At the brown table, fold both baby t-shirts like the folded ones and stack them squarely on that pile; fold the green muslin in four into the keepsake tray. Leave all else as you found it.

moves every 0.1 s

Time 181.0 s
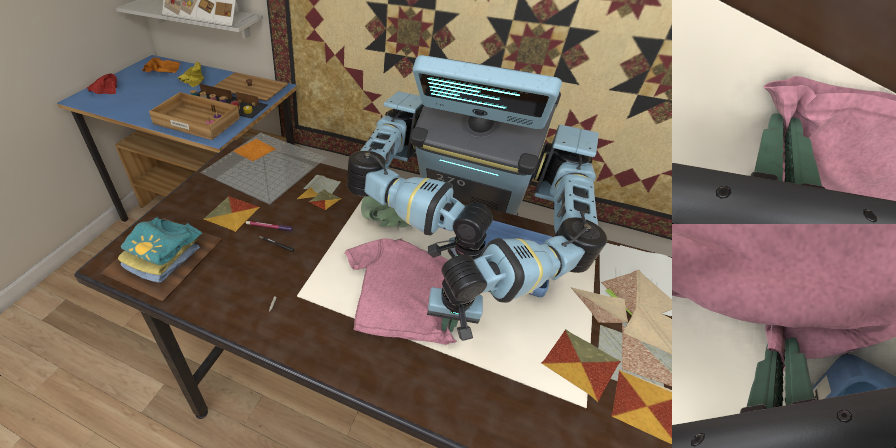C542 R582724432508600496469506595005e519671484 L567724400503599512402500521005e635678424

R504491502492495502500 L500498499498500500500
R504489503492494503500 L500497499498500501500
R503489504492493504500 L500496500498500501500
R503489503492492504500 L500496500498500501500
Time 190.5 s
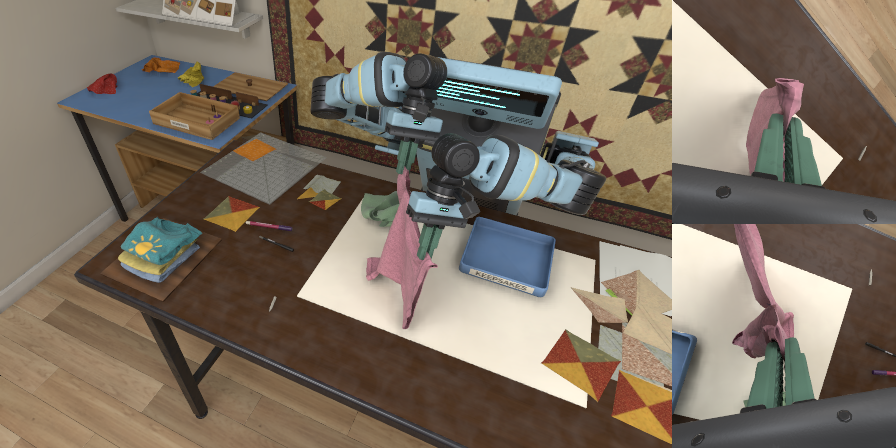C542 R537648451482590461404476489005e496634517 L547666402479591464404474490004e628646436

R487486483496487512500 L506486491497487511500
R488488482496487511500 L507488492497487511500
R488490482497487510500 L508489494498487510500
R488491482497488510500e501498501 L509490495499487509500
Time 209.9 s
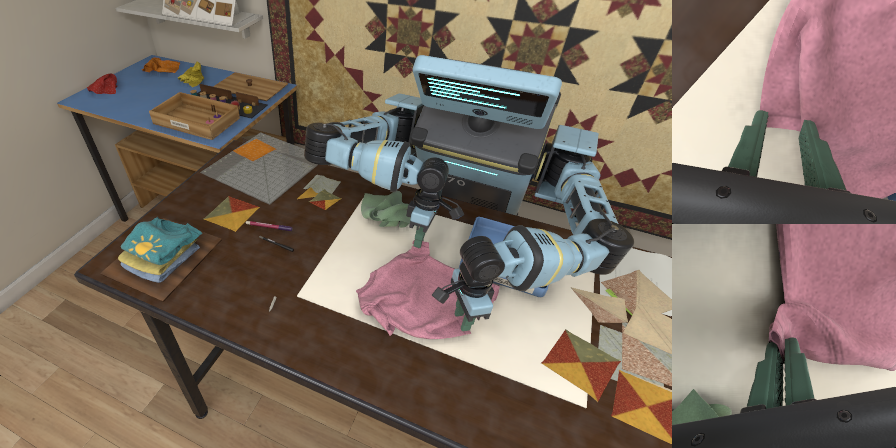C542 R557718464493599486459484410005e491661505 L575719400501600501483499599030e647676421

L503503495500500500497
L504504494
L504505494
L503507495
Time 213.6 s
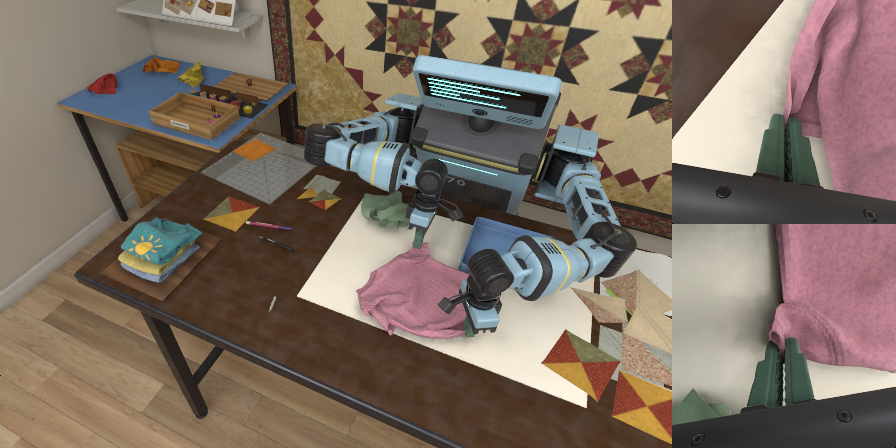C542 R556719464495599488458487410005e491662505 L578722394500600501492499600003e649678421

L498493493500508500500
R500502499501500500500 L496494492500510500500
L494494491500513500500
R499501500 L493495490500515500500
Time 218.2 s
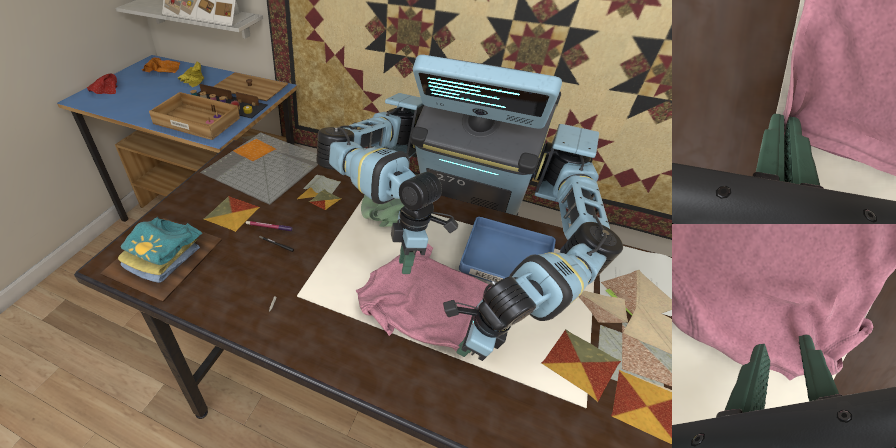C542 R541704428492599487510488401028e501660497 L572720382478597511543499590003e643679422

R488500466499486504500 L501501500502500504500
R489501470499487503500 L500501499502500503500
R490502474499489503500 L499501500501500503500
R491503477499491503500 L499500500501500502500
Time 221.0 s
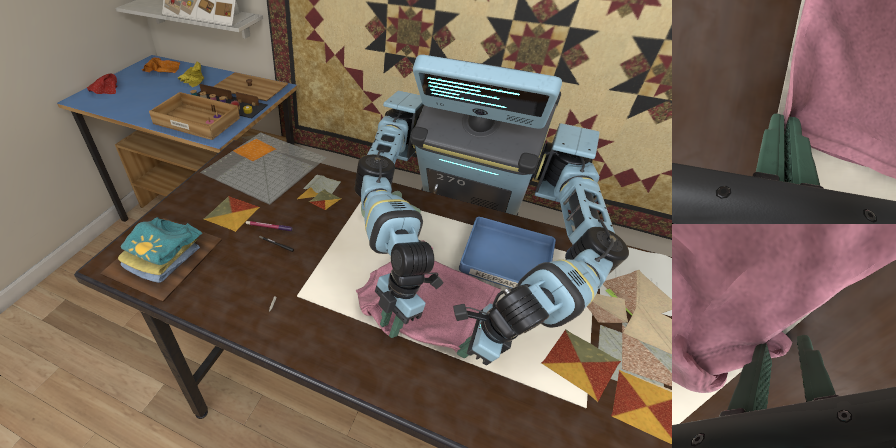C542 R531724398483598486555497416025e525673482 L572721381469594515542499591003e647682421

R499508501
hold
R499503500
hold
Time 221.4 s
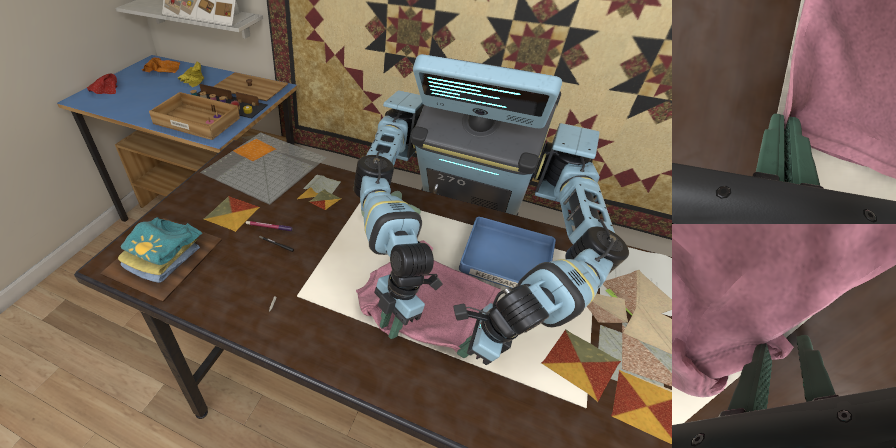C542 R531725398483597485555497417025e524673482 L572721381469594515542499591003e647682421

hold
R500503500500500500497
hold
R499503500
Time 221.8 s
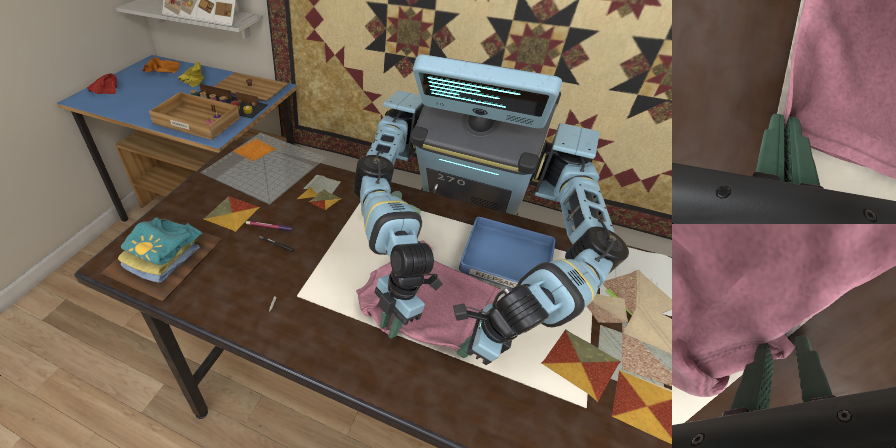C542 R531725398483597485555497417022e524673482 L572721381469594515542499591003e647682421

R499503500500500500497
hold
hold
R500503500500500499497
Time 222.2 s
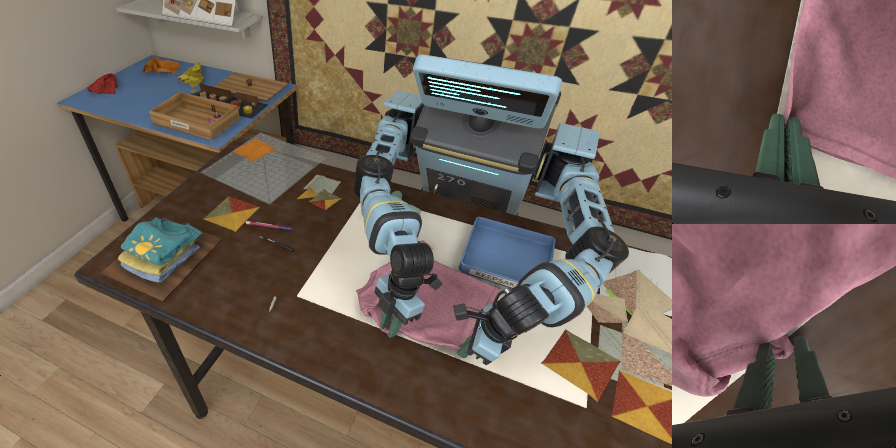C542 R531725399483597486555497417016e524673482 L572721381469594515542499591003e647682421

hold
R500503500500500500500
R500503500500500500497
hold
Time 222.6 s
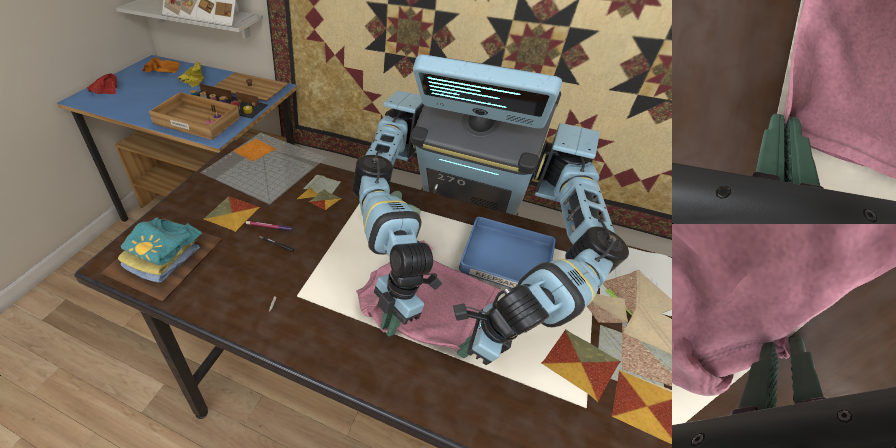C542 R531725399483598486555497417013e524673482 L572721381469594515542499591003e647682421

hold
hold
R499503500
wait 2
R500503500500500500493
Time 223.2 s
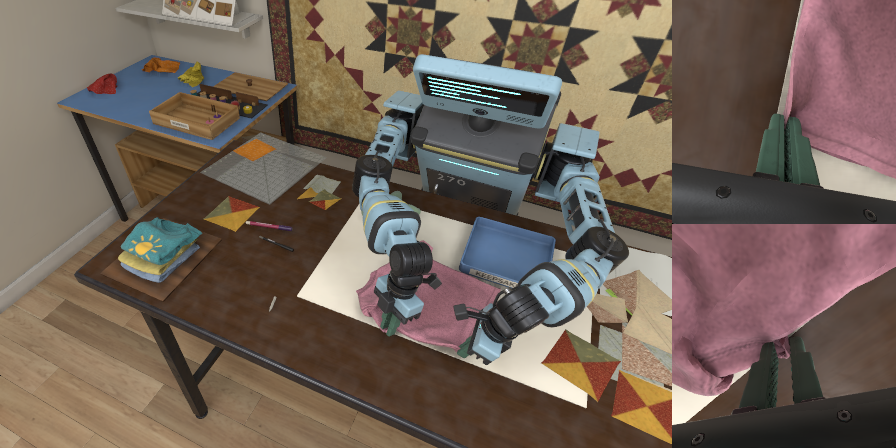C542 R531725399483598486555497417013e523673482 L572721381469594515542499591003e647682421

R499503501500500500493
R499503501
R499503501
hold
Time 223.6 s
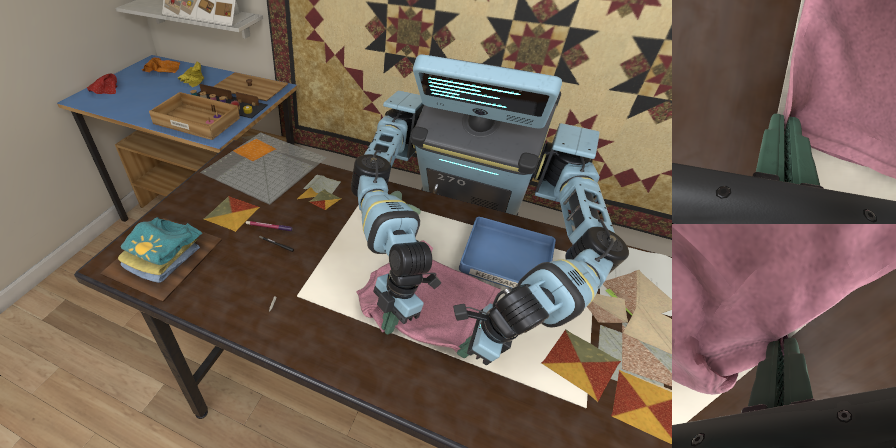C542 R530725399483598485555497417003e522673482 L572721381469594515542499591003e647682421

hold
R499503500
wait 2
R499499500499501500500 L499499500
R499495500499502500500 L499498500
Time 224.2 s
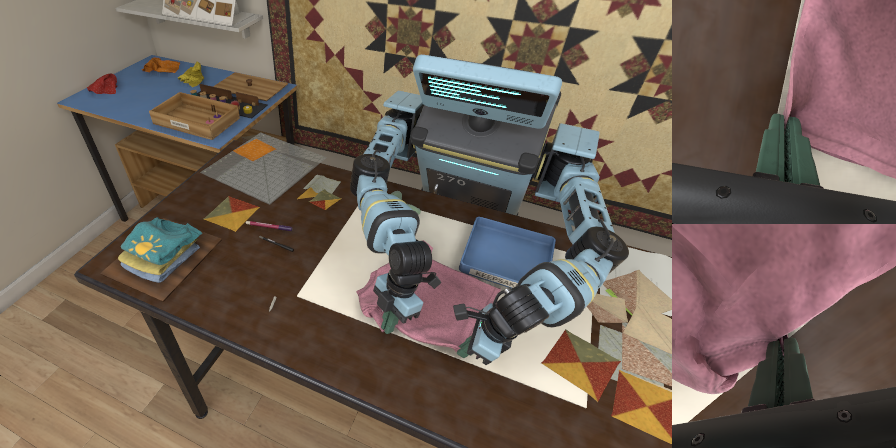C542 R530724399483597485554496416003e522673483 L572721381469594515543499591003e647682421

R498491499498503499500 L499497500
R499487498496504499500 L500496500
R499485498495506499500 L500495499
R498485498494507499500 L499494499
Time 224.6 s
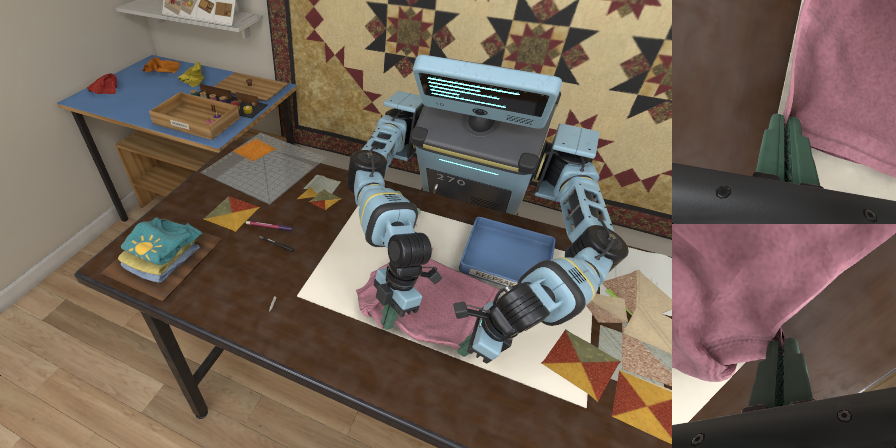C542 R530719398484597480548490413003e520670484 L571719381469594515542499591003e646681421

R495483496493509498500 L498494498
R494482495491511497500 L498493496
R494483494490512496500 L498492496
R493484494490512496500 L497493496
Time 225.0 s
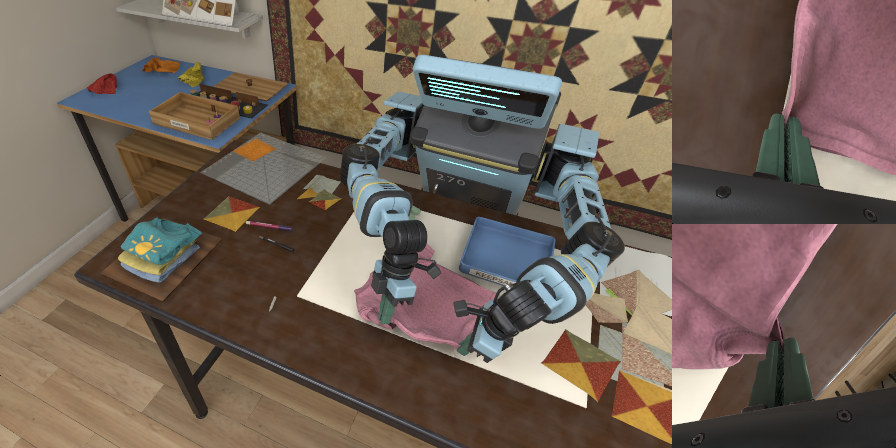C542 R527711396484594470532476408003e515667486 L570715379469594515542499591003e643679422

R492486494491510496500 L497495495
R493489495493509496500 L498495495
R493491494494508496500 L498496495
R494492494494506497500 L498497495
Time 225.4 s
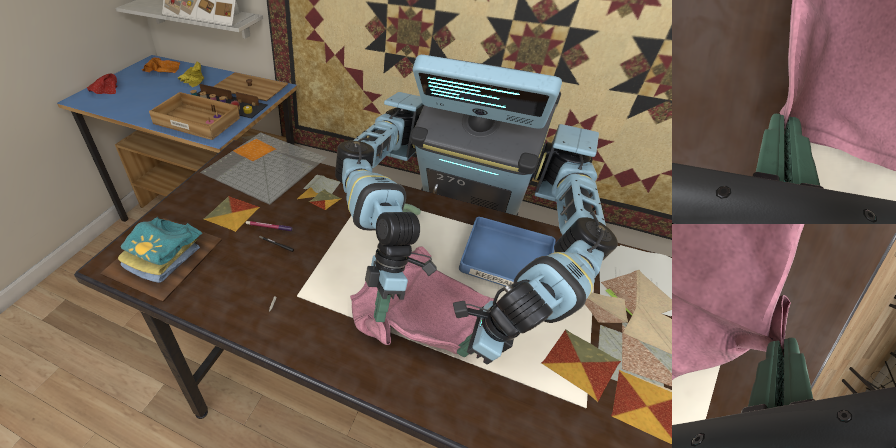C542 R524706393485591462518465408003e512666488 L570713377469594515542499591003e639677423

R494494495495505497500 L497498496
R495496497496504498500 L498498497
R497498498
hold
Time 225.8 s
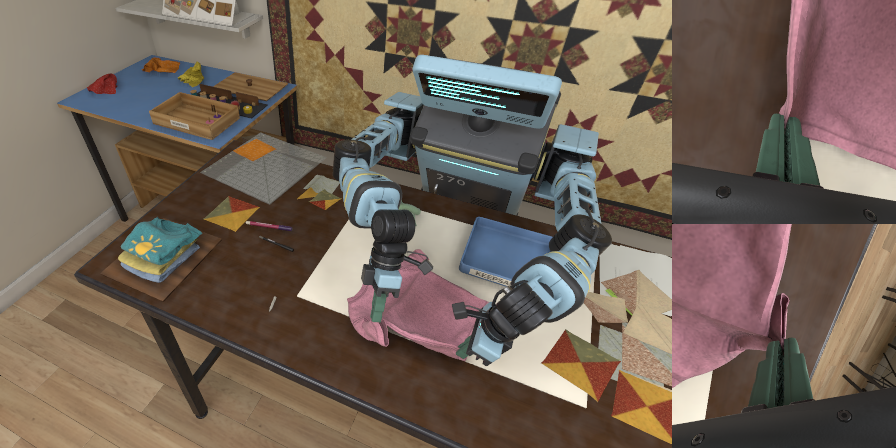C542 R522705392486590458512460409003e510665489 L569713376469594515542499591003e636675424

R501500500500500500500
R500500500
hold
hold
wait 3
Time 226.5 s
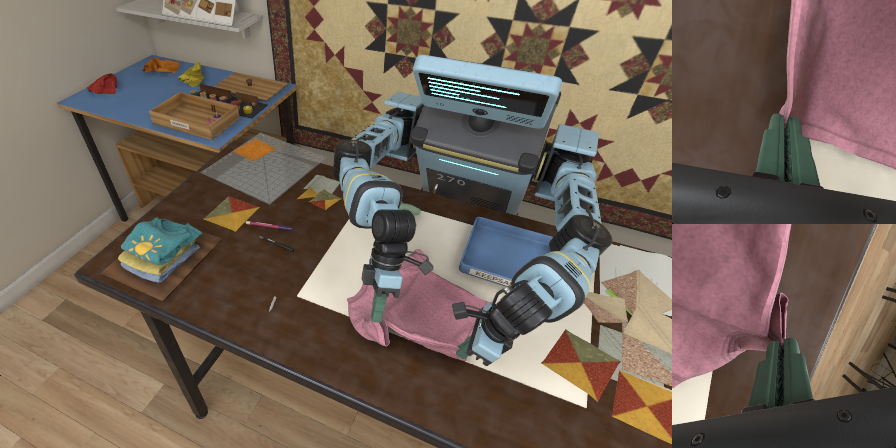C542 R522705392486590458512460409003e510665489 L569713376469594515542499591003e636675424

hold
R502499503501501499500 L500500501
R505497507502501499500 L501499503
R507496509502501499500 L503499504
R508497510502501499500 L504500504
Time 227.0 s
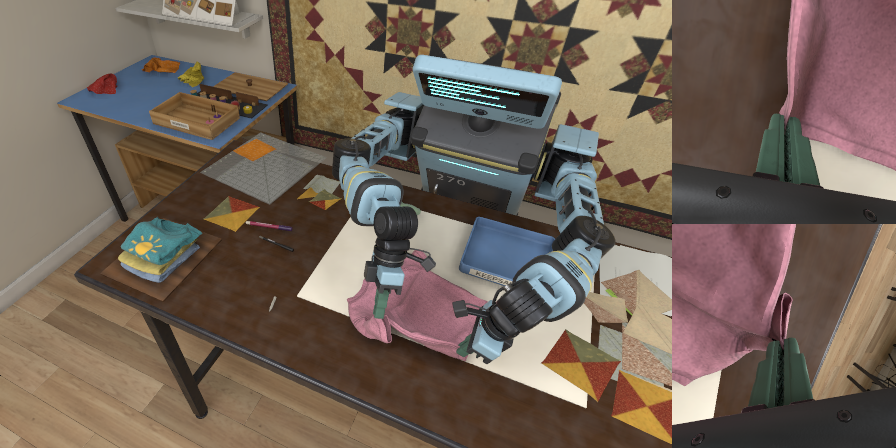C542 R524704395486591461511462408003e510664489 L569712377469594515542499591003e638676423

R509498511503501499500 L504501505
R510499512504502499500 L504501506
R511500514504502499500 L505500506
R511501515504502499500 L505501507
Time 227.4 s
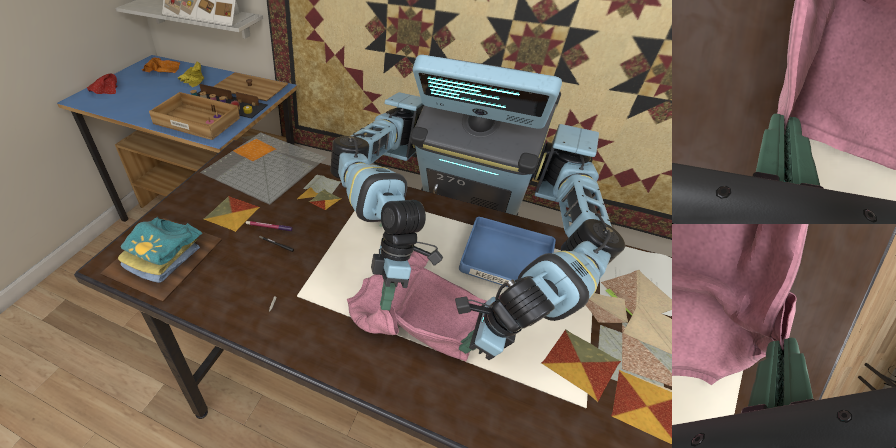C542 R529703400487593466508466406003e509663490 L571713380469594515542499591003e644677422

R512504515505502499500 L505502507
R513507516506502498500 L505503508
R513509516506502498500 L506504508
R512510516505501498500e497499502 L506505509
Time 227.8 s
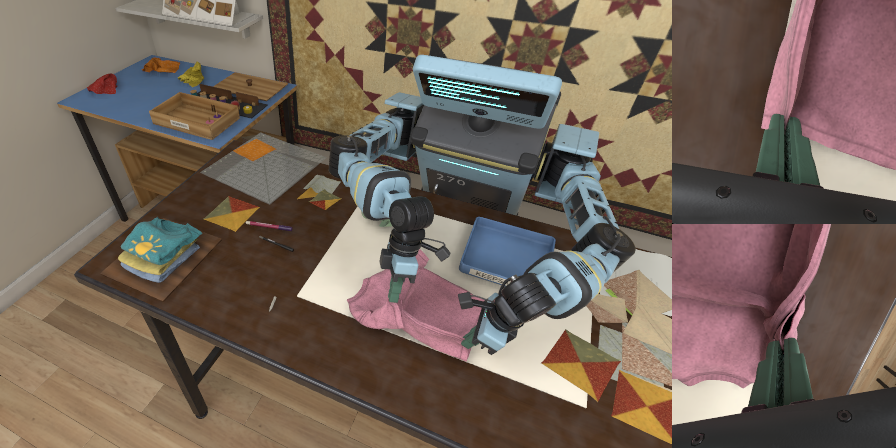C542 R534706407488596473504474404003e508663491 L573714383469594515542499591003e649679421

R511512515504501498500 L506505508
R509511513504501499500 L505505507
R508512511504500498500 L504504506
R507512509503500498495 L504505505
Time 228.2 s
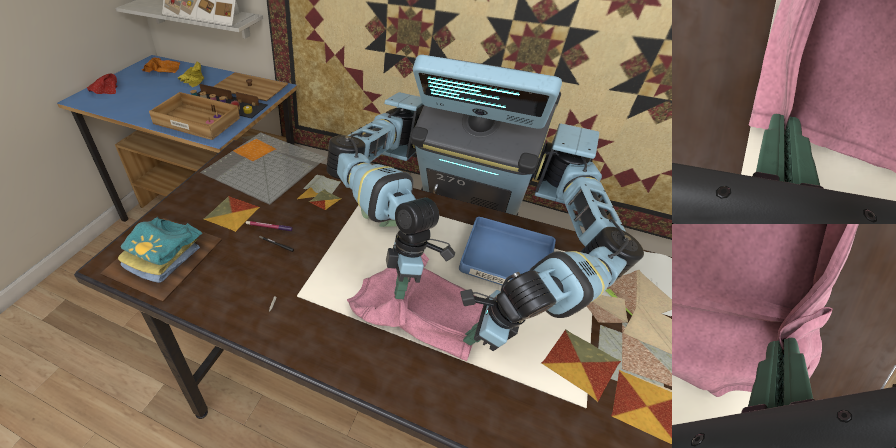C542 R538711413490597479503479402003e506664492 L575716387469594515542499591003e654681420

R506511508502500499500 L504505505
R506511508502500499500 L503505504
R504510506502500499500 L502505503
R503509504502500499500 L502504502
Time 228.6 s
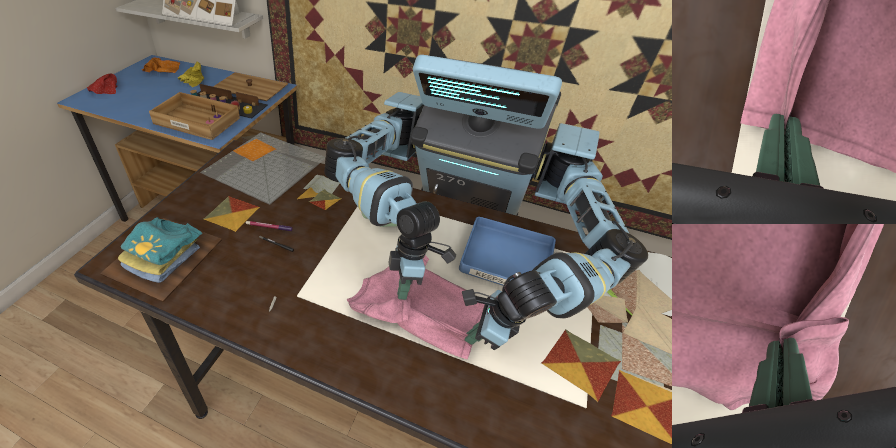C542 R540716417491598482503482402002e505666492 L577719388469594515542499591003e657683420

L501502502
R501502501
R500500501
hold
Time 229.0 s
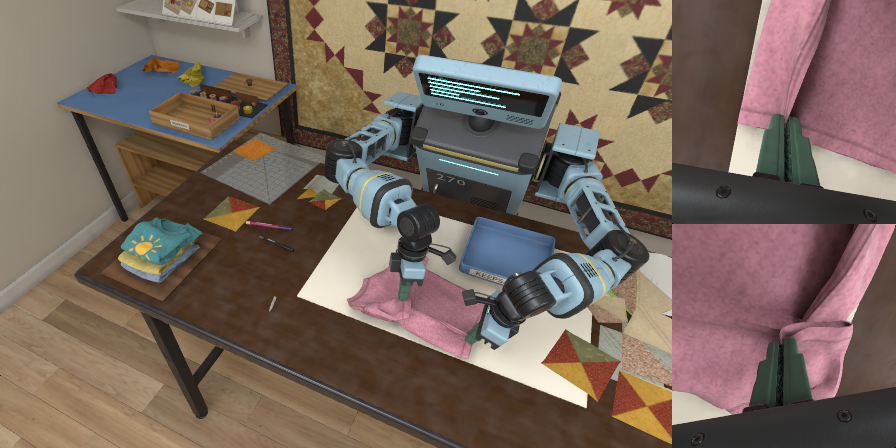C542 R541717418492598483503483401002e505667492 L577719389469594515542499591003e658683420

hold
hold
R499502499 L500502499499500499500
R499504498501500499500 L500505499499500498500
R499506497502500499500 L500505500499500498500
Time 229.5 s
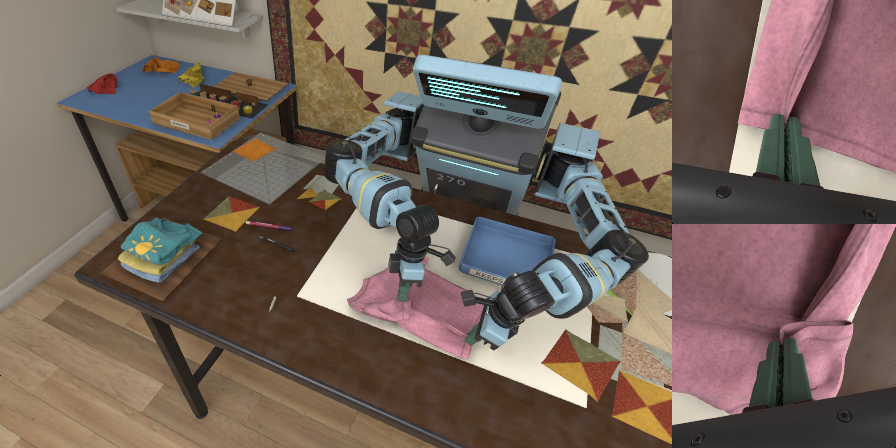C542 R540718417493598484503484401002e505668492 L577720389471594515542499591003e657683420

R499505497502500499510 L500505500499500498510
R499503499502500499505 L500503500499500499504
R499501500502500499507 L500501500500500499505
R500500501 L501500500500500499500
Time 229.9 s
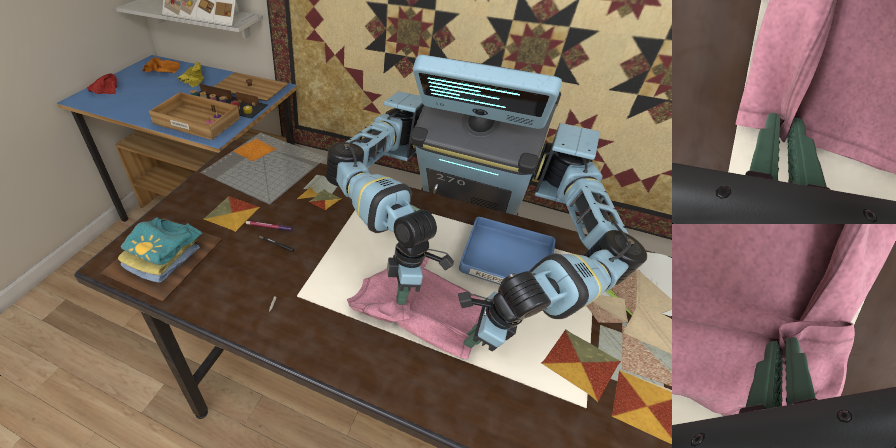C542 R540719416494599487503487401013e506669491 L577721389473595514542499591013e656684420

R501500501501500499509 L501499501499500499507
R501500501501500499500
R501500501502500499500 L501500502
R501500503 L502500504500501499500
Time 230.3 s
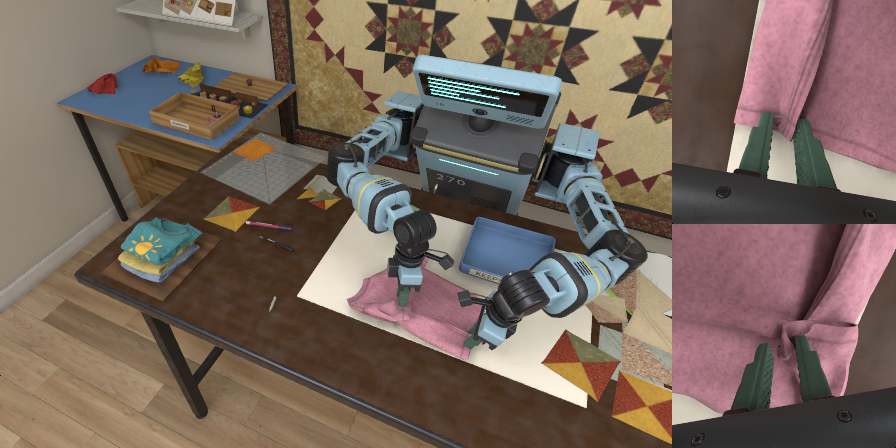C542 R540719417495599489502489401022e506669491 L577721389474596513542499591020e657683420

R502500506501501500500 L504500506
R503500511501501500500 L506499510499501499500
R505500515501501499500 L509499514499501499500
R506499517501502499500 L511499516499502499500e515497499
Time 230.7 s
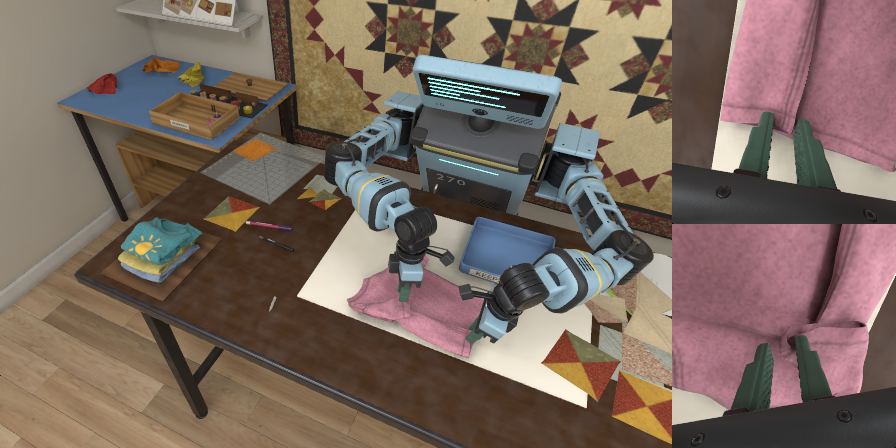C542 R542719421496599490501490400022e504669492 L580721393476596512544499590020e661684420

R506499517502502499500 L511499516500502499500
R506496516502502499500 L511495516500502498500
R506492516502502499504 L511490516499503498505
R506485516502502499500 L511484517499503498500
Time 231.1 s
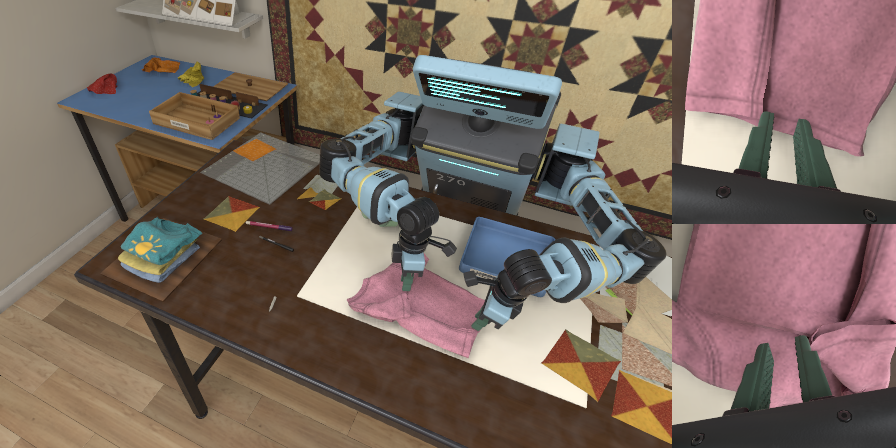C542 R544717429497600493498493400026e501668495 L584719401478597512547500588024e667682420

R506481516502502499500 L513483517500503497503
R506482515502502499500 L512488516499504498500
R505487515502502499500 L511495516499504499500
R505489514502503499500 L511499515500503499500
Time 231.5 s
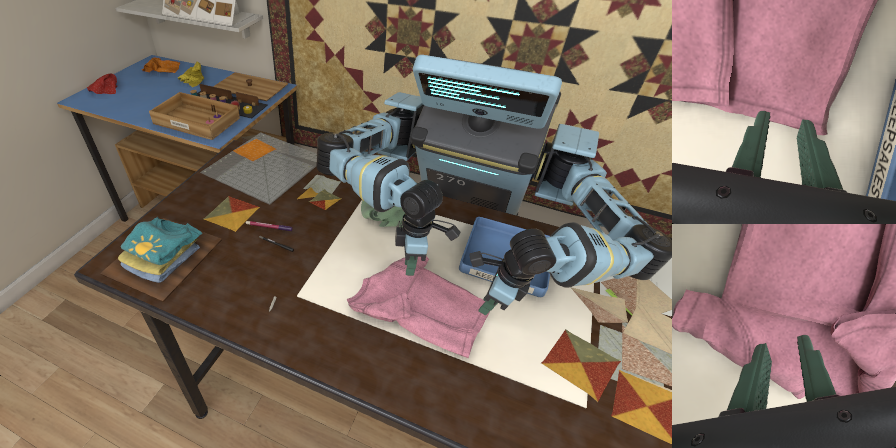C542 R547710436498600496494496400026e499664497 L589714408481598512552499586027e671680420

R505490513501503499500 L510500514500503499503
R506492512501502499500 L509501513
R505494511501502499503 L509502513500502499500
R504495510501503499500 L508502511500502500500
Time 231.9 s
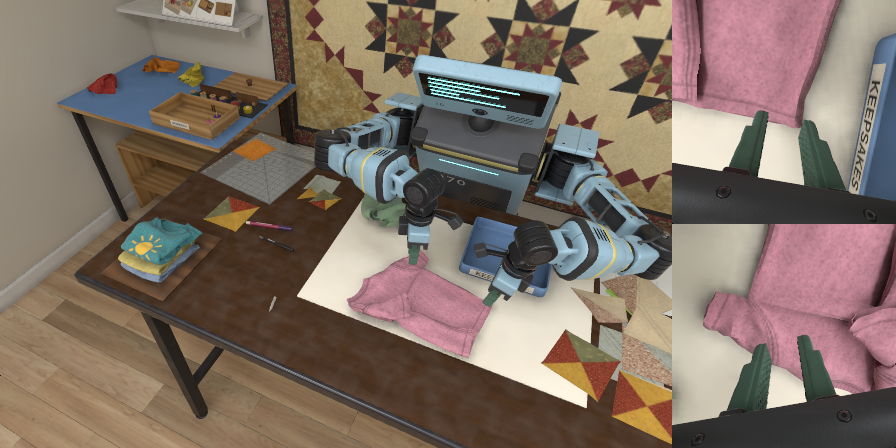C542 R549706441499600497491497400029e497662499 L594714415483598512555499584030e676680421

R503496508 L506502509500502500500
R502497504501501500500 L504502505
hold
R500500500
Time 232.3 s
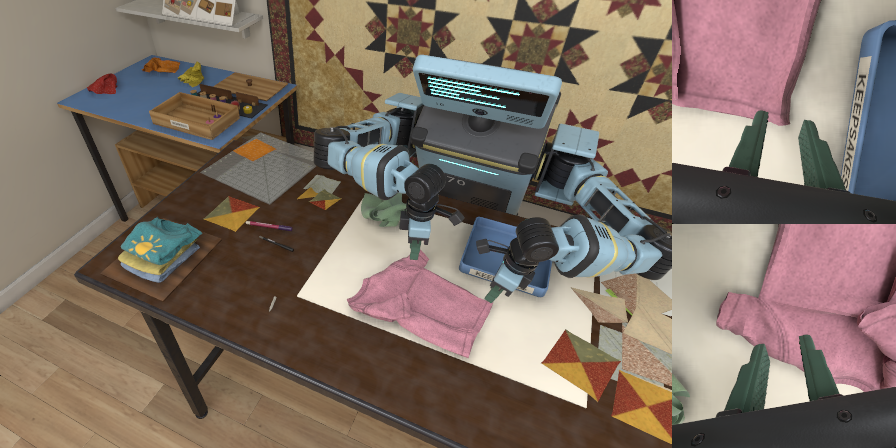C542 R550705443500600498488498401029e497662499 L595715417483598512556499583030e678681421

hold
hold
hold
R501501503499503500500 L494497497502494501500
R501501506498506500500 L488494495504487502500
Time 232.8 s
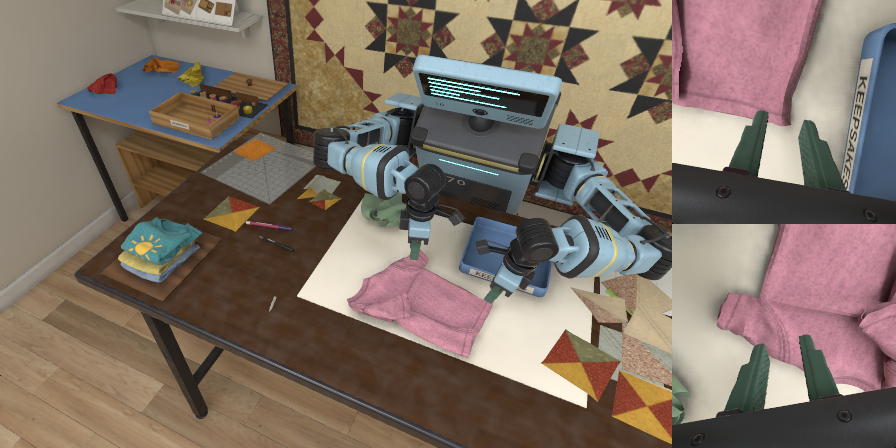C542 R550705444500600498486498401029e497662499 L594714417482598513553498585030e677681421

R501500507497507499500 L486492495506484503500
R501500507497507499500 L487493495506484503500
R501500507498506499500e495497506 L487494495506484502500
R501500507498506499500e495496507 L487495495506484502500e496496500
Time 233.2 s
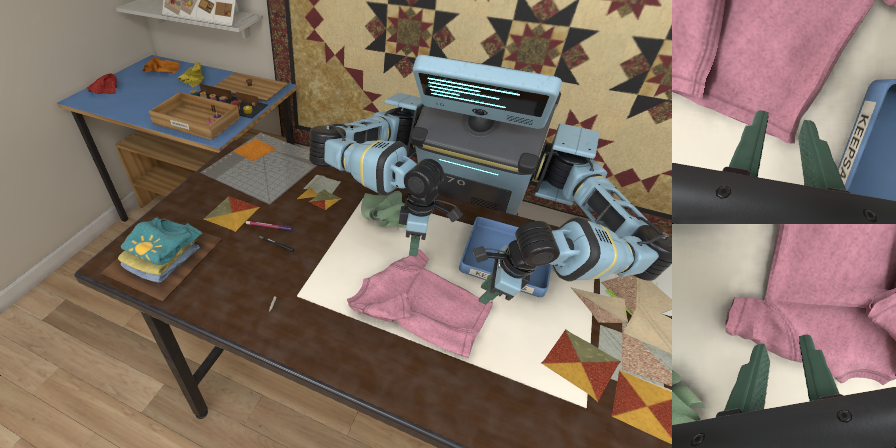C542 R550705447501600494476494403029e494661502 L588711414475595516531492595030e674681421

R501501507497507499500 L487495495506484502500
R501501507497507499500 L487495495506485502500
R500501506498506499500 L487497495507485502500
R501500506498506498500 L487499495507485502500
